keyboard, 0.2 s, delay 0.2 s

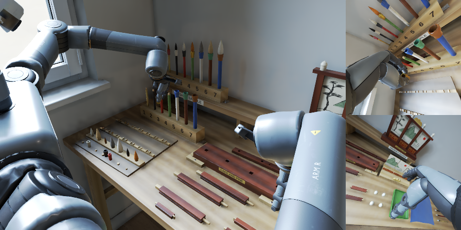R 239 449 438, 0 100 0, 87 0 50, 96, tips 17 -13 122, 29 106 123, 6 107 125, -18 107 121. L -76 510 1054, -26 96 13, -28 5 -96, 10, tips 17 -34 123, 25 -59 124, 6 -61 125, -14 -43 56. Base. Camera 711, -2 49 87, 100 5 0

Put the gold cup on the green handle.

L> d17 r9 w30 i1 e7 j2 x10
